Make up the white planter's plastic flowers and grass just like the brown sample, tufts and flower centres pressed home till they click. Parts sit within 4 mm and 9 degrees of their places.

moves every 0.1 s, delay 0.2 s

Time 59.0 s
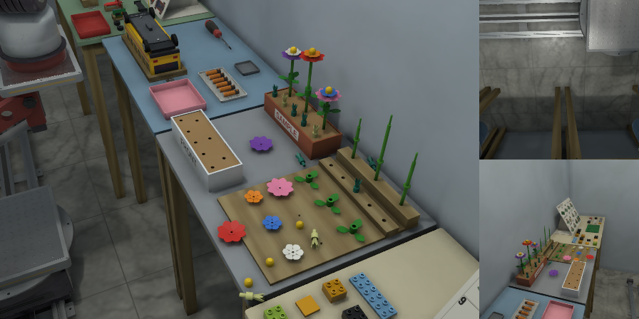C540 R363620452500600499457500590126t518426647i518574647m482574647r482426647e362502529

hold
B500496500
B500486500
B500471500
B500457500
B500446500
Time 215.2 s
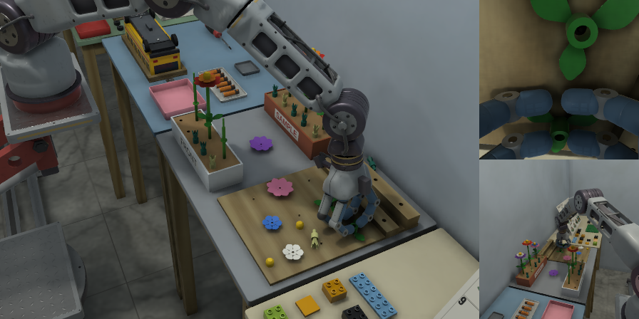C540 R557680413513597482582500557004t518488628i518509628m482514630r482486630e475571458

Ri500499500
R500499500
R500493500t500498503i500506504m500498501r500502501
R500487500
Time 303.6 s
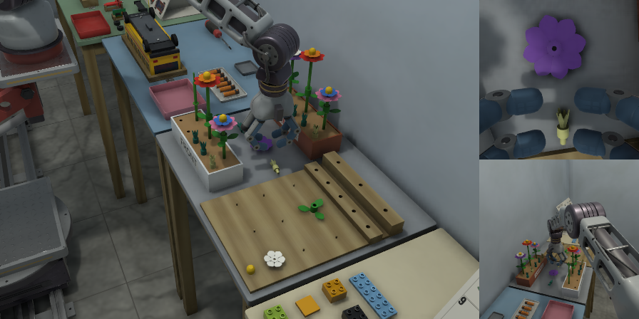C540 R520671469499600501597501526022t519481631i518519631m482518631r482481630e444572511

hold
hold
hold
hold
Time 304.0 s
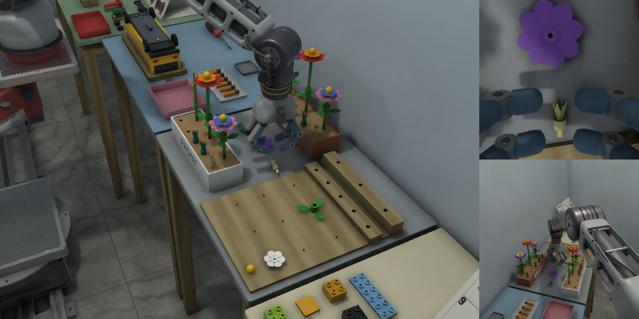C540 R521672467500600500596500526022t519481631i518519631m482518631r482481630e444575510

R500500500
R500500499
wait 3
R501508500
R501516500
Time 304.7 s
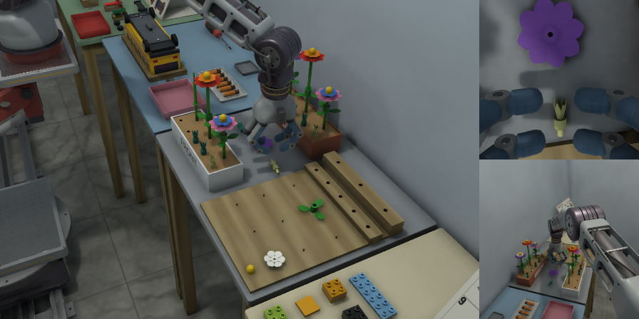C540 R521672467500600500596500526022t519481631i518519631m482518631r482481630e444575510

R500522500
R500521499
R500520499
R500514500
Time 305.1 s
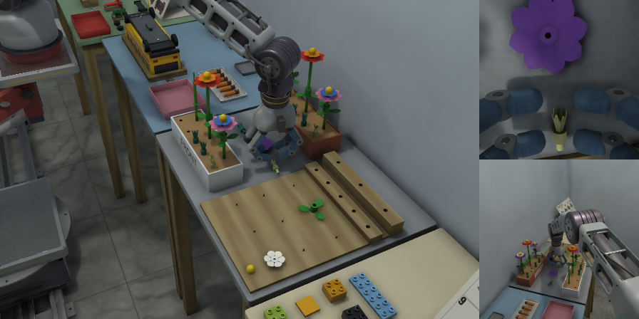C540 R521678467500600500596500526022t519481631i518519631m482518631r482481630e445578510

R500507500
R500503500
hold
Rm500501500
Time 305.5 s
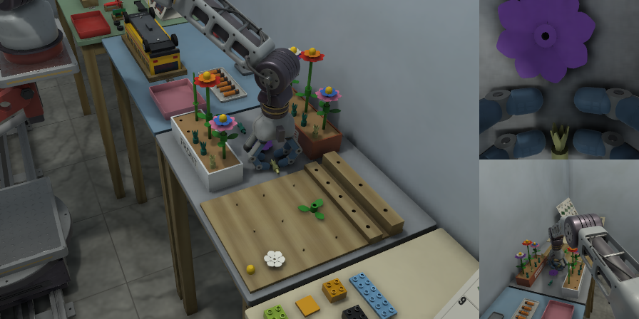C540 R521684467500600500596500526022t519481631i518519631m482518630r482481630e446583509

Rt500502500i500498500m500498500r500502500
Rt500505500i500495500m500495500r500505500
hold
Rt500504500i500495500m500495500r500505500
Rt500503500i500495500m500495500r500505500
Rt500503500i500495500m500495500r500505500
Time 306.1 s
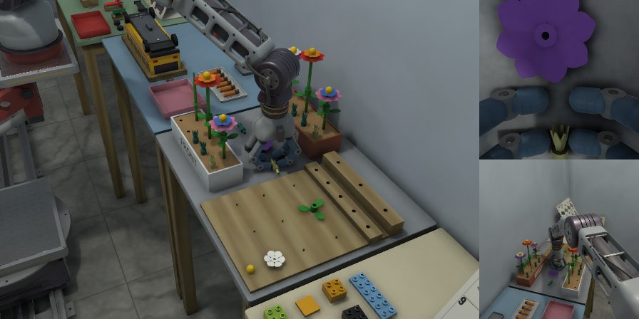C540 R521684467500600500596500526012t519486631i518514631m482514630r482486630e446582509

Rt500503500i500495500m500495500r500505500
Rt500504500i500495500m500501500r500499500
Rt500504500i500495500m500501500r500499500
Rt500504500i500495500
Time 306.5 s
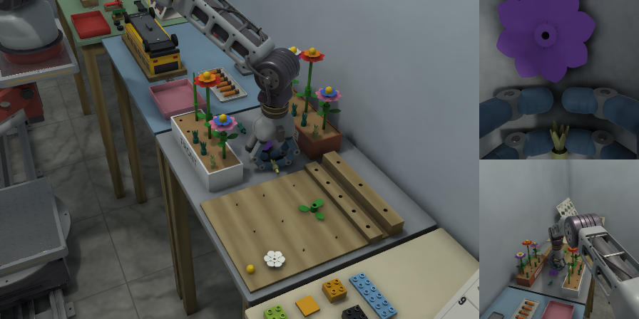C540 R521683467500600500596500526003t519490631i518509631m482511631r482488631e446582509

Rt500504500
Rt500500499i500499499m500498499r500502499
R500499500t500501498i500496497m500495498r500505498
R500493500t500503497i500493495m500492496r500508496
R501486500t500505497i500492495m500492496r500509496
